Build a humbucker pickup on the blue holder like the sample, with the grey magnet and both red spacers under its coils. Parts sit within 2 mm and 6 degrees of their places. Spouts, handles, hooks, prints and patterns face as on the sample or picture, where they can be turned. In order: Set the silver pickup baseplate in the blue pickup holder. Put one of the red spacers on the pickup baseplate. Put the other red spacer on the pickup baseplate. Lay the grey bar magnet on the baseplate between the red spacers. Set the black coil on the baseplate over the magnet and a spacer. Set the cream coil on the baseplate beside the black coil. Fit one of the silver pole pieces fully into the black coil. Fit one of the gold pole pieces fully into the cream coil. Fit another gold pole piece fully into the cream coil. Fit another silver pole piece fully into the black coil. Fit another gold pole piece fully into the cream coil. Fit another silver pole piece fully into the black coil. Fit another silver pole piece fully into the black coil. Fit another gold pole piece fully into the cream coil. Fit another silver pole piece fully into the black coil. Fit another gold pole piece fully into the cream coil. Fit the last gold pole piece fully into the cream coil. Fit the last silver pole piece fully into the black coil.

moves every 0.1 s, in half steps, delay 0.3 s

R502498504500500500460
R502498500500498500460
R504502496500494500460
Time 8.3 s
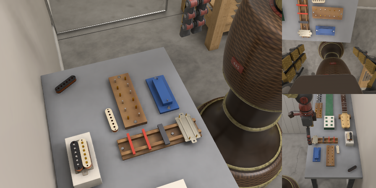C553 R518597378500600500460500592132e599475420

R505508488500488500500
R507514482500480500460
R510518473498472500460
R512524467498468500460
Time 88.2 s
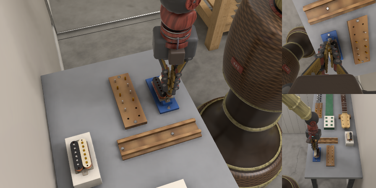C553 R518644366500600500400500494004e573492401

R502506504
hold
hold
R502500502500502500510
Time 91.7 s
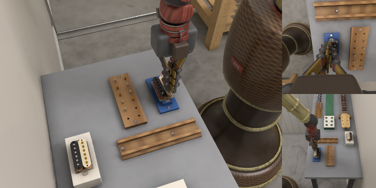C553 R518644367501600493405499469000e572492403

hold
hold
R504500504500500500510
R498486502500502500507
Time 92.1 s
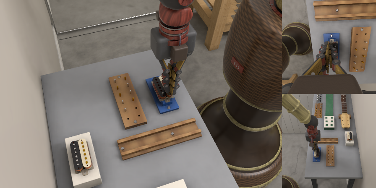C553 R518646367502600493405499469000e571493403

R480468493502506500500
R459452483504510500500
R434462470504516502500
R415482463504520502500
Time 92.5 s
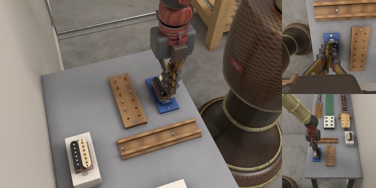C553 R518644366502600493405500470000e572492403

R407502462504520502500
R413516464504518502500
R436532472504516502500
R459544483504514502500
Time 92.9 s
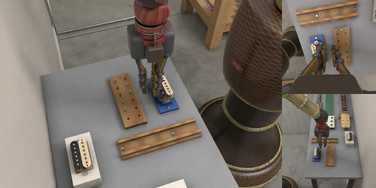C553 R503638359501600497402500482013e568494400

R482546493502510502500
R494540498500506502500
R500528502
R502518504
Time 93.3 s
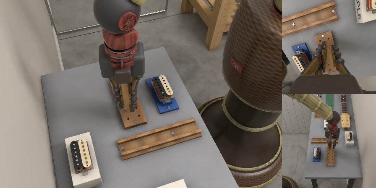C553 R490647353501600500400501493013e556504393

hold
R502500502
hold
hold
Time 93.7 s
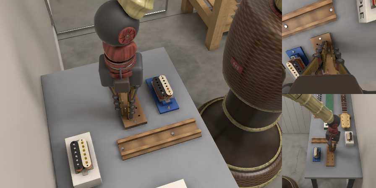C553 R490653353500600500400500495013e553508391

R500496502500500500487
hold
hold
hold
hold
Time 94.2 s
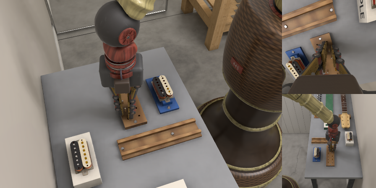C553 R490653353500600500400500495013e553508391

hold
hold
hold
hold
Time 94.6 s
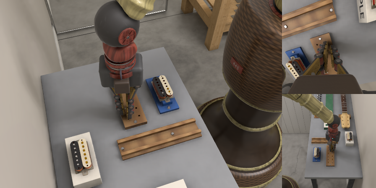C553 R489653353500600500400500495004e553508391

hold
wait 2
R502488502
R502474504
R504454504
